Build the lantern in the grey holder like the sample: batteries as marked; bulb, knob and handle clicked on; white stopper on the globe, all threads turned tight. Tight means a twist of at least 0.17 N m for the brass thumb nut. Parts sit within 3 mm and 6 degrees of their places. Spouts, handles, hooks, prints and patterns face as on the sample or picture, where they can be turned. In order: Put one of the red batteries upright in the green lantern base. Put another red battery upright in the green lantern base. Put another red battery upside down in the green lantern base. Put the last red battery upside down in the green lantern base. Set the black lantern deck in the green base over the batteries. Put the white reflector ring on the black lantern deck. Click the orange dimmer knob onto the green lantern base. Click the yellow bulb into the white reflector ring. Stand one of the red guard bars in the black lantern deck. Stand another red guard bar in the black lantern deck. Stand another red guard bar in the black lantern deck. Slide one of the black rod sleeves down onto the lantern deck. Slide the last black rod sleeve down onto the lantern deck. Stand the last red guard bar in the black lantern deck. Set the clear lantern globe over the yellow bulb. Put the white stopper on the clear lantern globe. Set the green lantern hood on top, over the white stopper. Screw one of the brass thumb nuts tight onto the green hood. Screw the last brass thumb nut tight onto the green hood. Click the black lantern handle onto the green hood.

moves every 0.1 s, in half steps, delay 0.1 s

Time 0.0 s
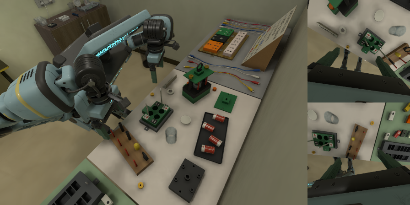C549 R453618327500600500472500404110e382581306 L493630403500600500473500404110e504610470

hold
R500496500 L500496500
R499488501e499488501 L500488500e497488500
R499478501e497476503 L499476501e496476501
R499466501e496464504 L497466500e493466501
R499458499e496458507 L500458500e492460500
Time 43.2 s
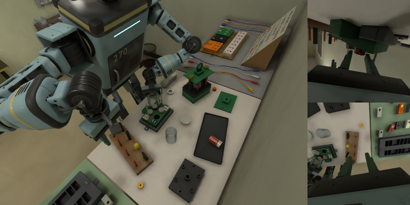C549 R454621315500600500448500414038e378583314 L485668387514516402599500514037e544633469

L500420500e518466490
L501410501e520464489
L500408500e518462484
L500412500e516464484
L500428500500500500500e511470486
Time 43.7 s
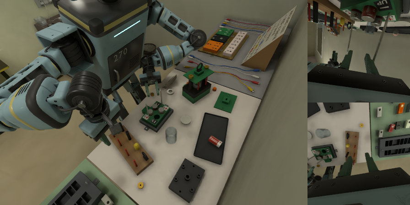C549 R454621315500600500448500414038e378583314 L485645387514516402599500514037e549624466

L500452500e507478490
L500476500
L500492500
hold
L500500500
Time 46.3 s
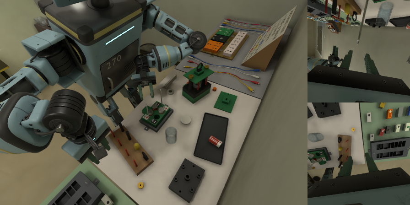C549 R452621301500600500448500414038e378583300 L483638373514517402599500515037e549621451

B508507500
hold
hold
hold
hold
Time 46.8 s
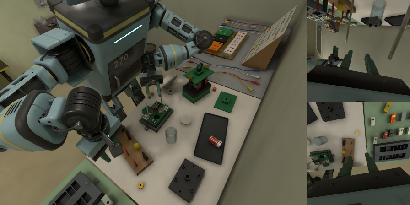C549 R456621301500600500448500414038e380583300 L487638373514517402599500514037e552621451

hold
hold
hold
R500492500 L500492500e496510516
R500472500499500499500e503500503 L501474499499500499500e485518547
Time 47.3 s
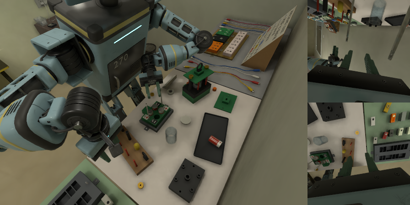C549 R456621301500600500448500414038e380582300 L487638373514517402599500514037e552622452

R499452501497500497500e503496506 L500456500497500497500e473510569
R499448501497500497500e504490510 L501448501497500497500e466496574
R499458501e509490511 L499456501e463492568
R500478500503500503500e513500513 L499474501501500501500e461496562
R501500499504500504500e517516508 L500496500503500503500e465514552
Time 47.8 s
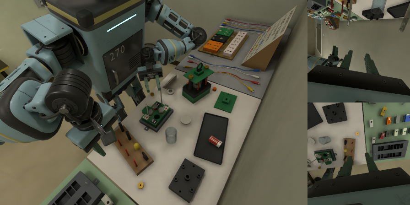C549 R456608302503600498449500414038e382581303 L487626373515515402599498515037e543622469

R501512499e514520503 L500508500501500504500e477524531
R501512499500500503500 L500508500e493520510
L500496500500500500500e501504499
hold
hold
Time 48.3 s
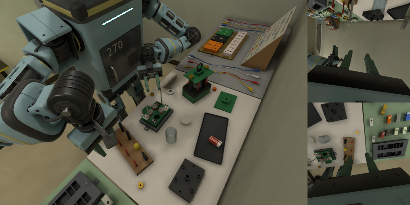C549 R456610301500600500449500414038e384583303 L487627373514517402599500515037e540625473

R513506507500502497500 L514500500504496501500
R533516515497502494500e514498497 L533498501510490501500
R557530525494504492500e531504494 L555498504517482503500
R576540531491506489500e547518496 L574498505523476506500
R586548535493506487500 L583498507524472507500
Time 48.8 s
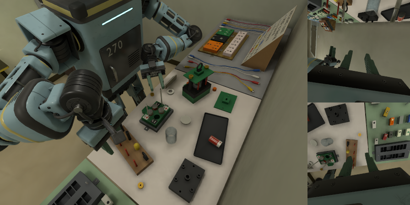C549 R465614305505600497446500416038e391585303 L496627374523526406597500524037e543621473

R589546538491504486500 L583496507525472508500
R588550539491504486500 L582500508525472511500
R586548538490506484500 L581496510525472511500
R588546536490506484500 L579496511524470513500
R588546536491506486500 L578498510523470514500
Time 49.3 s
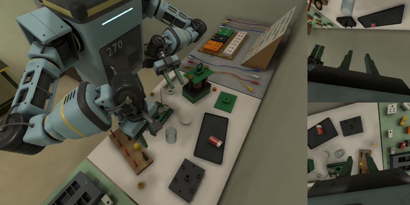C549 R489627315517598488442500418038e408595305 L518626376542549424588500548037e548612472

R586548538490506487500 L576498514523472514500
R586548538489506486500 L571496520521472515500
R588546536489506486500e568526528 L565496525520472517500
R585546536490506487500e568524531 L560498531520472517500
R585546536490504487500 L555496538518472518500
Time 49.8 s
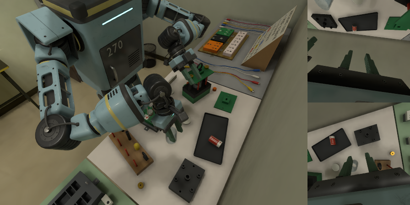C549 R512640325527594478438500422038e427603312 L537626381550569448571501570037e551606472

R586548538489504486500 L550496544517472520500
R588546536489506486500 L544494549516472521500
R585548536490506487500 L538496555516472521500e513470521
R581554535489506489500 L534496559514472523500e520452531
R578558532489504489500 L527494564514472523500e523444540
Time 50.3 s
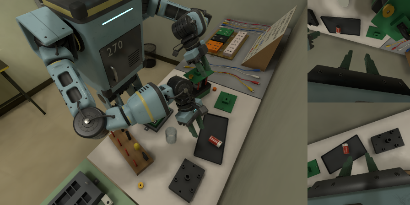C549 R536653335537587468434500425038e445611326 L549624395546585473551500586037e555599478

R569568529491504489500 L523496571513472524500e519446547
R558576524493504490500 L519494575511472525500e514446557
R538572515494502494500 L516494578509472525500e510446564
R516558507 L513494578509472525500e504456566
R503536500499500499500 L510494578507472527500e496476566
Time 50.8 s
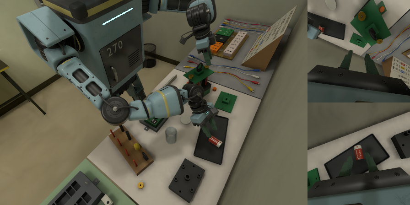C549 R551671342542582461431500427038e455617340 L555623414530595492526500596037e558585493

L512492576504472527500
L512494576504472527500
L513494575504474527500
L512494562503478523500
L507494547500482517500
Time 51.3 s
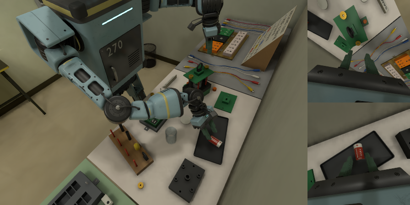C549 R551674342542581460431500427038e455618340 L558621435506600500501500600037e554583511

L504496527500490508500
R500500500 L501498510500496503500
hold
hold
R503518497 L500500500
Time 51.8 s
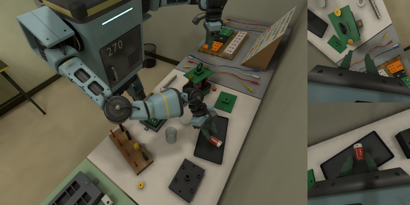C549 R551674342542581460431500427038e455618340 L559620440500600500494500600037e553583514

R501534496
R500542497
R501538499
R500524500
hold
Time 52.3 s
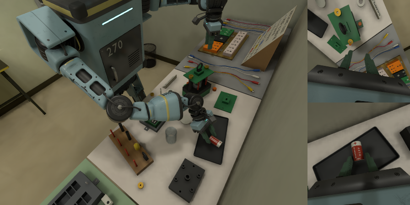C549 R552683341542581460431500427038e455621344 L559621440500600500494500600037e553583514

hold
R499500499500500500462
hold
R500500500
hold
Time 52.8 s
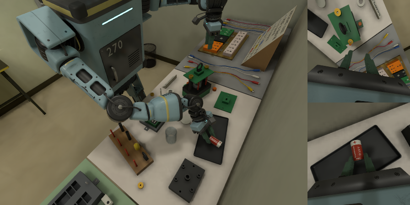C549 R551683341542581460431500427029e455621344 L559620440500600500494500600037e553582515

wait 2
R500478500
R497456503501500501500e500482477
R484442507509506508500
R466446514516512516500
R455454520523514520500
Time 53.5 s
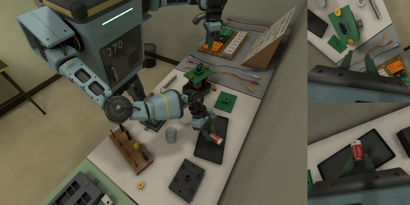C549 R549674343538585463429500429029e455617339 L559621440500600500494500600037e553583514

R448466521526516523500
R445472521527518524500
R446472526528518523500
R445472527530518521500e491494486
R445472527530518521500
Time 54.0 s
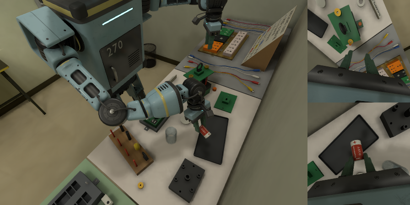C549 R535665349516597481420501441029e452615335 L559620440500600500494500600037e553583514

R446474526530518521500
R446478528531518520500
R446480528533518518500
R448482527533518515500e476506482
R448486527533518515500e473494470
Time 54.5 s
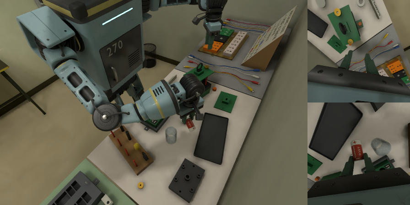C549 R520658356497600508411501455029e447617332 L559621440500600500494500600037e553583514

R451486527533516515500e470490468
R452488528534516514500e465504476
R452492528534518511500e458520486
R451496527534518511500
R451496527534518511500
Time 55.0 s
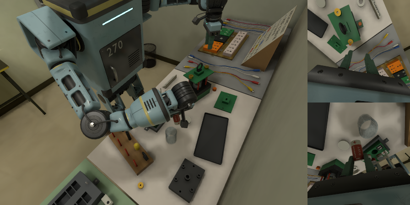C549 R507656363489591539405501470029e437620326 L559620440500600500494500600037e553582515

R452500528535518510500
R453500527535518507500
R453500527534516506500
R455502526534516506500
R456506524534516506500
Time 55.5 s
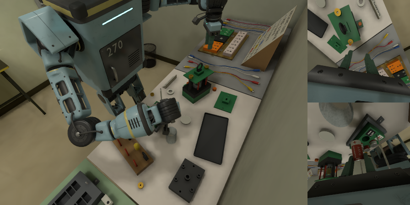C549 R494656371491573567401501485029e421629326 L559620440500600500494500600037e553583515

R459512521530516504500
R473526516521512501500
R486534509511506500500
R493524504
R499510501501500501500
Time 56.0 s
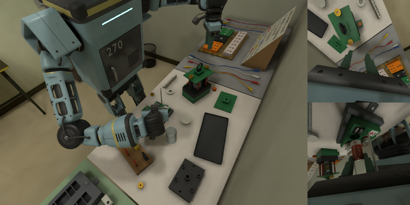C549 R486661375497558581400501496029e410634329 L558620440500600500494500600037e553583515

R500502500
hold
R500500500
R501510501
R503518503
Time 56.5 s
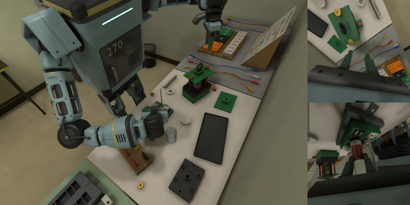C549 R486662375497558582400501496029e410635329 L559620440500600500494500600037e553582514

R501524501
R500526500
R500534500499500501500
R500542500499500501500
R500540500
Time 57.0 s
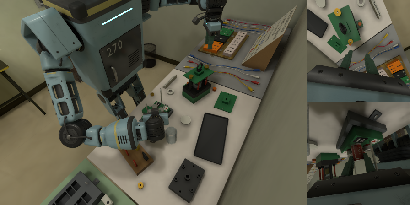C549 R487669375497557582400500496029e411636331 L558620440500600500494500600037e553582514

R499530501
R499524504
R497522506
R499520504
hold
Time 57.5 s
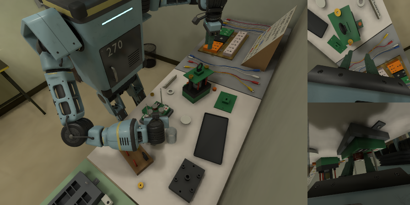C549 R487673375497557582400501496029e411637332 L558620440500600500494500600037e553582514

hold
hold
R497522506
R497524506
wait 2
R497512503
R499502499496500501510
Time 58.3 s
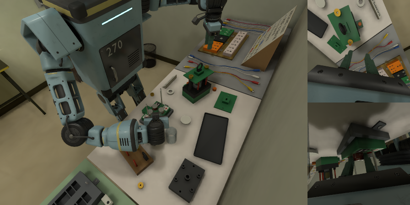C549 R487673375497556583400501496029e411637332 L558621440500600500494500600037e553583514

R499500499496500501509
hold
hold
hold
hold
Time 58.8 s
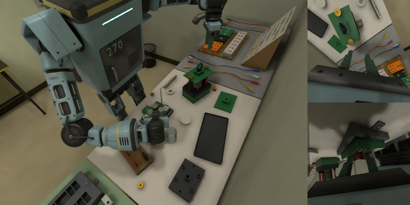C549 R487673375497558582400500496038e411637332 L558620440500600500494500600037e553582515

R500478500
R501456496499500501500
R508450477493500501500
R517460455486498500500
R528476426475496497500
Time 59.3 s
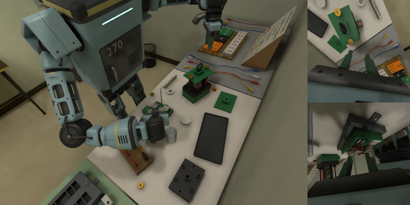C549 R488665372496561579400500496038e413633328 L558620440500600500494500600037e553582515

R536496404466494497500
R541504394462494499500
R541506391460494497500
R541508391460494497500
R541508391460494497500
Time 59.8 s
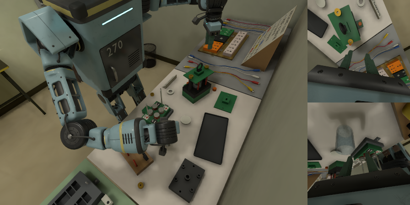C549 R498664346495583555400500491038e425622321 L559620440500600500494500600037e553582514

R541506391460494494500
R541504391460494494500
R541504391460494494500
R542506390460494494500
R542510392462494493500
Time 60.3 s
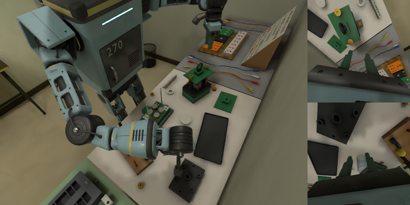C549 R509665316497597522401500486038e436611320 L558620440500600500494500600037e553582514

R538518399465496493500e538470504
R525530432475496494500
R513538467486498497500
R506528491
hold
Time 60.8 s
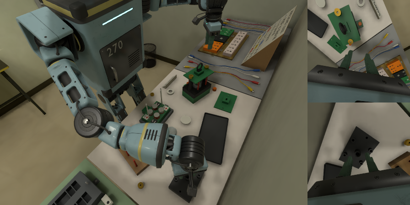C549 R516671298500600500402500483038e443608322 L559620440500600500494500600037e553583514

R500502500
hold
hold
hold
R503516503
R504530504
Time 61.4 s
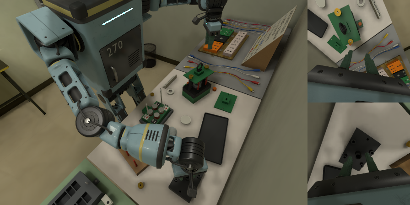C549 R517672298501600500402501483038e443608322 L558620440500600500494500600037e553583515

R503536506
R500532500
R500520500
hold
hold
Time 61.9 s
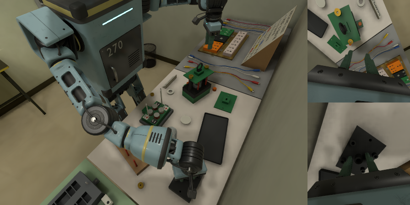C549 R517679298501600500402501483038e445610325 L558620440500600500494500600037e553583514

R499500499500500500492
hold
R500502500500500500492
R500500500500500500492
R500500500500500500492
R500500500500500500492
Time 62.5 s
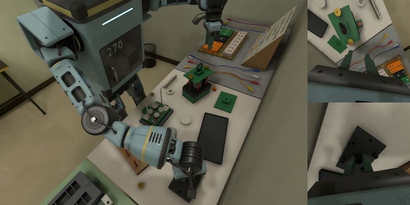C549 R517679298501600500402501482022e445610325 L559620440500600500494500600037e553583514

hold
R500500500500500500492
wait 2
R499474504
R496448513
R489428534
